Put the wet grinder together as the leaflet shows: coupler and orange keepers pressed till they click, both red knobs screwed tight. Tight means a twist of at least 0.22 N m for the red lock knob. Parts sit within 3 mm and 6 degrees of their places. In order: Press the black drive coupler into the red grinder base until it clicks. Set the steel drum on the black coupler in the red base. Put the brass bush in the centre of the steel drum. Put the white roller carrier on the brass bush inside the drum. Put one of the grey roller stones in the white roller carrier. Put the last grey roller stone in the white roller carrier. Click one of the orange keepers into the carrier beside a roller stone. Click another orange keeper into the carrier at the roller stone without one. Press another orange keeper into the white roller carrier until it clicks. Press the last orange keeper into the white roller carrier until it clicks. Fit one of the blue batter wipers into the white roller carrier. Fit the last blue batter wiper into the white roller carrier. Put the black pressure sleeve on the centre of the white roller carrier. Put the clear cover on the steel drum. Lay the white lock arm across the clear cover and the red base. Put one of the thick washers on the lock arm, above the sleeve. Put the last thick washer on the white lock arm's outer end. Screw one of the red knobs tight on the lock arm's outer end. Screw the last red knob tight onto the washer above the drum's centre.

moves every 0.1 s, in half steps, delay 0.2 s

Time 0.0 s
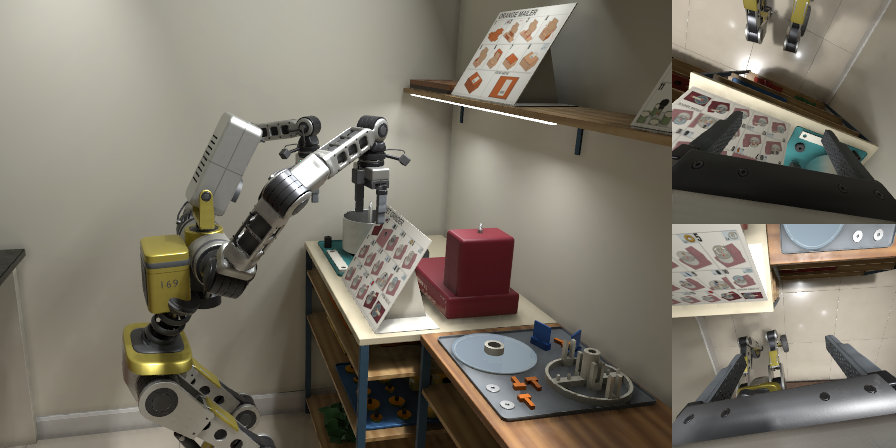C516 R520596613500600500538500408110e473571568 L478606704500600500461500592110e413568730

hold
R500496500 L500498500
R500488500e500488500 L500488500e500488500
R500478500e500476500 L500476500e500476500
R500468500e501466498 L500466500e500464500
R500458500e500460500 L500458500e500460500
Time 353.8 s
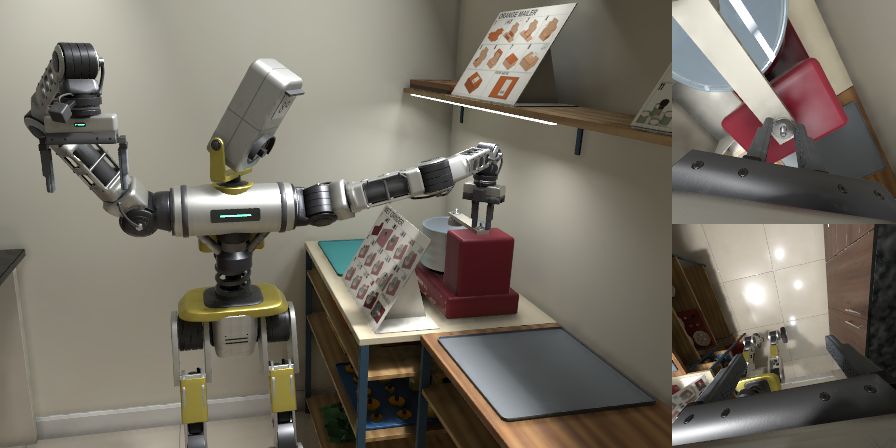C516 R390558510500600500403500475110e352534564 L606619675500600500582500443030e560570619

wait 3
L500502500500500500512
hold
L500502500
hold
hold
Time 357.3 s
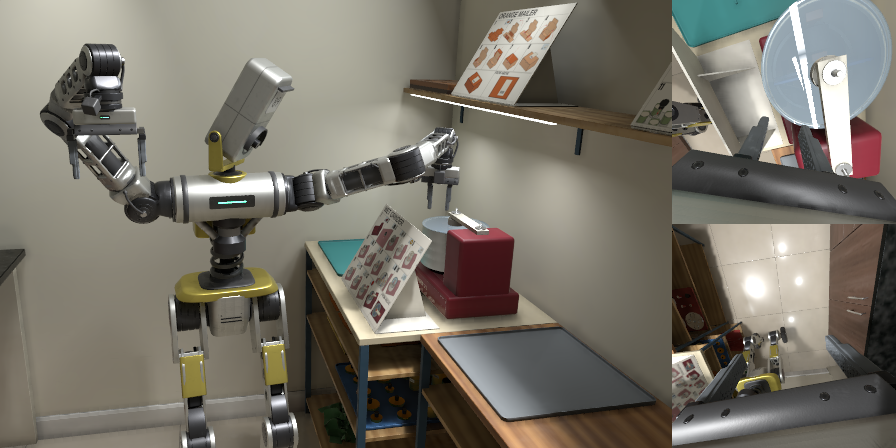C516 R388558547500600500406500467110e345534599 L576612712499600500597501475042e542566653

B435499520
B439499519
B445499517
L500500498 B452499515
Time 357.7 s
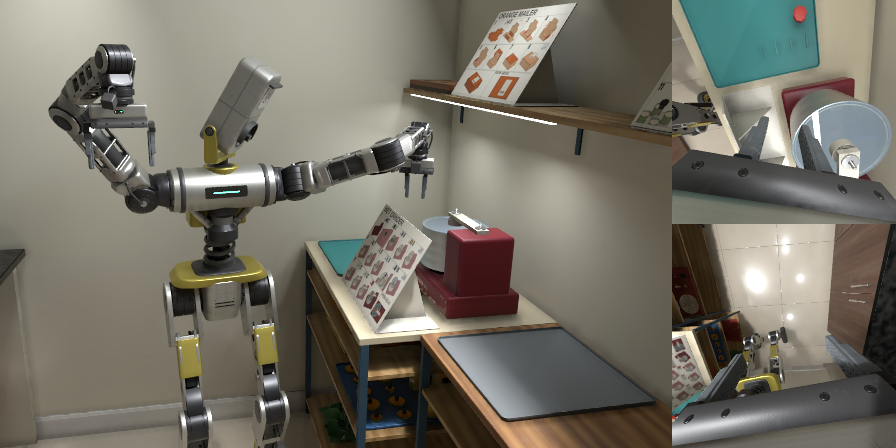C516 R385558572500600500408500461110e339534621 L562612748499600500598501481042e532566686

B460500512
L501500496500500500500 B469500509
B480500506
B490500503
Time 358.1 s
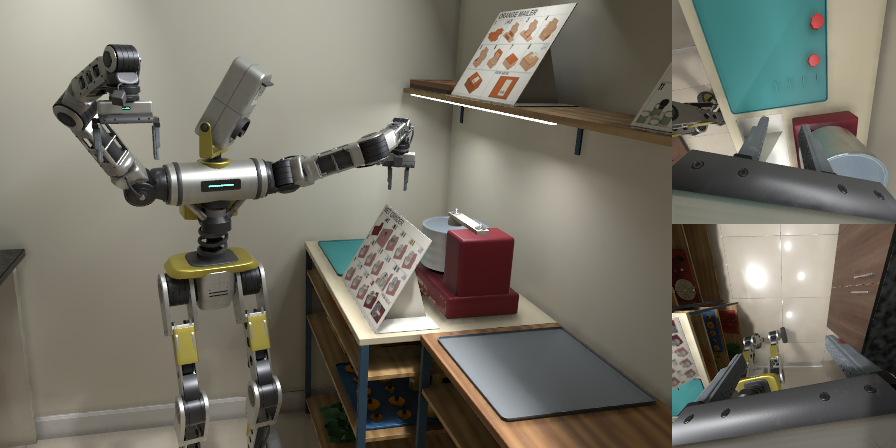C516 R382558589500600500410500457110e334534635 L551612772499600500599501485042e525566707

hold
hold
R500500500
hold
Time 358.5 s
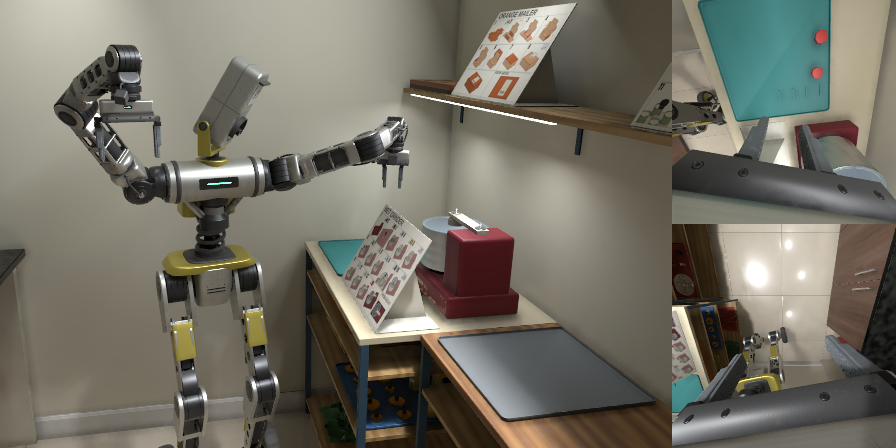C516 R381558592500600500410500456110e334534637 L549612777499600500599500486042e524566710

hold
hold
L511518507500500500510
L522540514
